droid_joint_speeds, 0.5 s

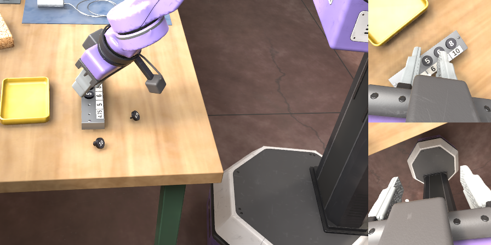R joints 132 25 78 111 97 102 -132, 359 -18 236, 0 0 -100, 0 -100 0, 94. L joints 139 0 -11 106 83 -34 -100, 575 248 44, 43 -31 -85, -58 -81 1, 28. Torso joints 613. Camera 446 984 616, -6 -75 -66, -99 -2 10

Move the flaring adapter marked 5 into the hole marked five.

[0.00, 0.00, 0.00, 0.00, 0.00, 0.00, 0.00, 0.00, -0.03, 0.01, 0.01, -0.01, 0.02, 0.01, -0.03, 0.70, 0.001]
